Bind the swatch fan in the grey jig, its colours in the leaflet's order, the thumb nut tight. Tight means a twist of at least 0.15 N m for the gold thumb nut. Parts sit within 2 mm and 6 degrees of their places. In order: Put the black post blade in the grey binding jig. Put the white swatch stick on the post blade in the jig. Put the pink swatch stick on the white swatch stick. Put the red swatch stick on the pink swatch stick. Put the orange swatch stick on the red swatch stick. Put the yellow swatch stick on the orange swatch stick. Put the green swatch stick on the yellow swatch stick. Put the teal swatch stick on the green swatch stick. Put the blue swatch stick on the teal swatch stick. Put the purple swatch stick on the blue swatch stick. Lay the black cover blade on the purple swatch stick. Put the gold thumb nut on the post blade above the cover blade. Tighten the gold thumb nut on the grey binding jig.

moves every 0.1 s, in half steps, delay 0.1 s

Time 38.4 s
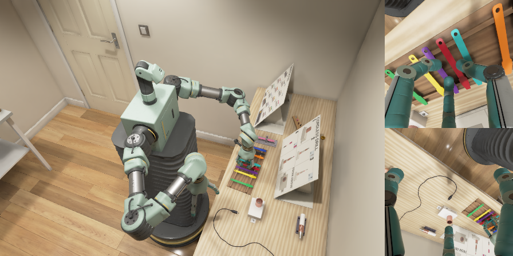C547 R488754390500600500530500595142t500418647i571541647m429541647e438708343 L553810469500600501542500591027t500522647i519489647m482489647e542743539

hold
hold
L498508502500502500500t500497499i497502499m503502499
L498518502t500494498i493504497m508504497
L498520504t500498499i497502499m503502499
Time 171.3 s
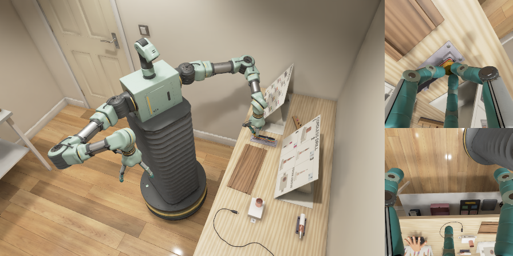C547 R415754426500600500581500559142t500418647i571541647m429541647e346708418 L575805524500600500418500557013t500512644i506488644m482499646e562724589

hold
hold
L498498501
hold
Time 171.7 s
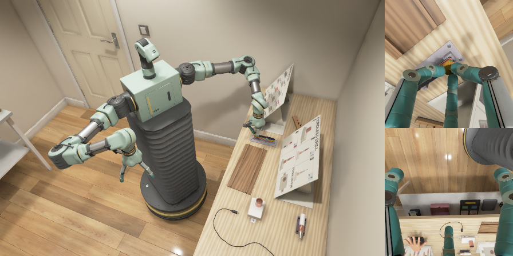C547 R415754426500600500581500559142t500418647i571541647m429541647e346708418 L575805524500600501414500551012t500512644i507489644m483498646e562724589

Lt500486492i484513487m524509485
Lt500495496i493508493m514504491
Lt500507501i507500500m500496499
Lt500513502i513496502m493492501
Lt500515503i515495503m492491502
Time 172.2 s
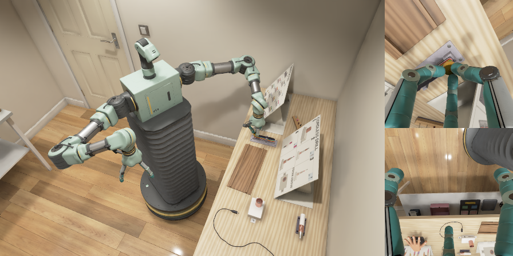C547 R415754426500600500581500559142t500418647i571541647m429541647e346708418 L575805524500600501414500551013t500513643i508489644m483498645e562724589

Li512498503m493490503
Lt500503501i506501501m498494501
hold
L498492501m501500500
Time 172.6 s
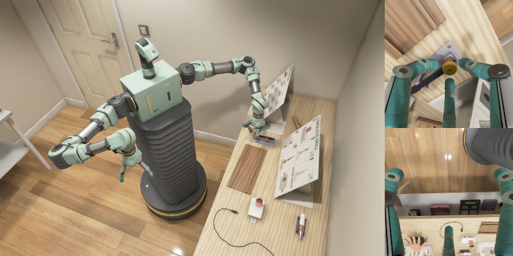C547 R415754426500600500581500559142t500418647i571541647m429541647e346708418 L575805524500600500414500552037t500527646i522487647m477487647e562724589

L498476501t500499500
L495456504
L487432506
L479424510
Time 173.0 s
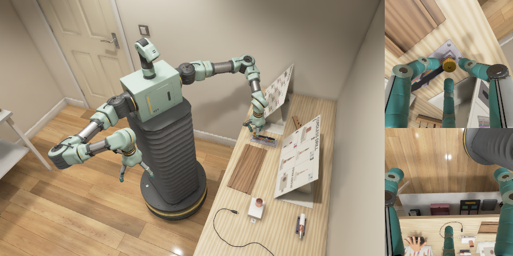C547 R415754426500600500581500559142t500418647i571541647m429541647e346708418 L575802524500600500414500552035t500526647i522487646m478487647e562723590

L475432511
L477452509
L484474506
L493488504
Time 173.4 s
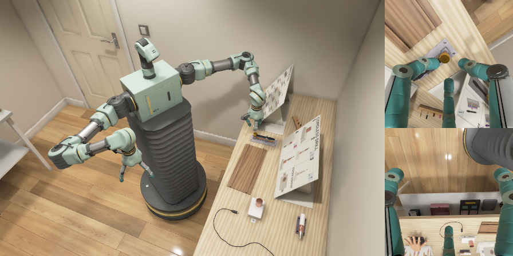C547 R415754427500600500581500559142t500418647i571541647m429541647e346708418 L571791526500600500414500552035t500526647i522487646m478487647e561719594

hold
hold
hold
hold
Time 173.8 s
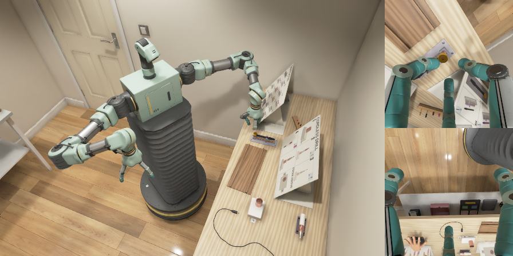C547 R415754426500600500581500559142t500418647i571541647m429541647e346708418 L570790526500600500414500552035t500526647i522487646m478487647e561719595

hold
hold
hold
hold
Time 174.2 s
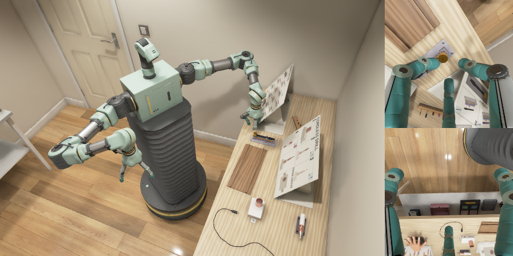C547 R415754427500600500581500559142t500418647i571541647m429541647e346708418 L570790526500600500414500552035t500526647i522487646m478487647e561719595

hold
hold
hold
hold
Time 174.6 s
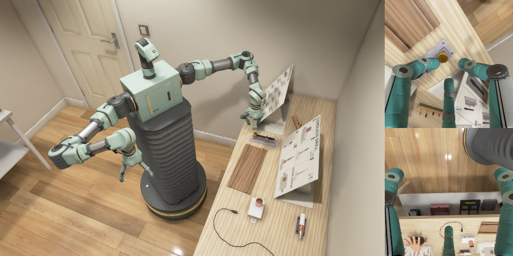C547 R415754426500600500581500559142t500418647i571541647m429541647e346708418 L570790526500600500414500552035t500526647i522487646m478487647e561719595

done
